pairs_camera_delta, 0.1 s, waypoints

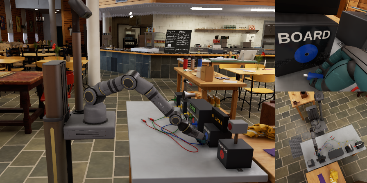R 357 285 1319, 37 71 60, 74 17 -65, 3, tips 13 27 104, 13 48 105, 5 37 58. Base. Camera 588, 2 -97 -23

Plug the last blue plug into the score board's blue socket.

position x=+0 y=+1 z=+0 grip=-3 thumb thumb_x=+0 thumb_y=+9 thumb_z=-3 index index_x=+1 index_y=-9 index_z=-3 middle middle_x=+0 middle_y=+0 middle_z=-1 | base forward=+0 left=+1 turn_left=+0.0
